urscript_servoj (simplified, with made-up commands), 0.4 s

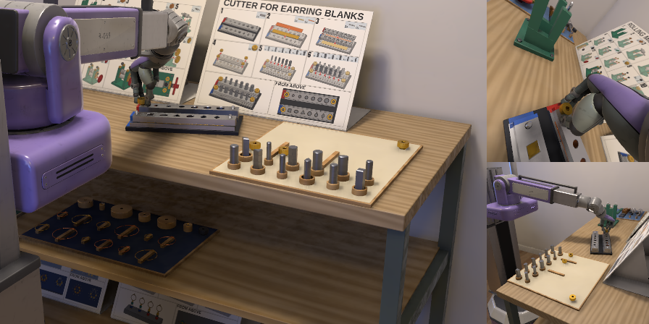R joints -9 80 133 35 -60 -65, 689 206 52, 1 2 -100, 47 88 2, 17, tips 10 31 121, 24 62 123, 6 63 122, -8 29 70, -16 30 61. Torso joints 702. Base. Camera -864 -854 626, 83 42 -37, 45 -89 1
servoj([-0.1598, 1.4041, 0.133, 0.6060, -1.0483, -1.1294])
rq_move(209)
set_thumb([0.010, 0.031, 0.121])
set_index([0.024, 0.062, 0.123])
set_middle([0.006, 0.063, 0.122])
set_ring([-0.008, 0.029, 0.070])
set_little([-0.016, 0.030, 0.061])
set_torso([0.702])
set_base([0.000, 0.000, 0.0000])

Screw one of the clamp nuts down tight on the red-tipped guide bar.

servoj([-0.3050, 1.3844, 0.081, -0.0789, -0.7098, 0.1189])
rq_move(249)
set_thumb([0.018, 0.059, 0.109])
set_index([0.021, 0.047, 0.118])
set_middle([0.005, 0.050, 0.117])
set_ring([-0.008, 0.028, 0.065])
set_little([-0.016, 0.031, 0.058])
set_base([0.000, 0.000, -0.0005])
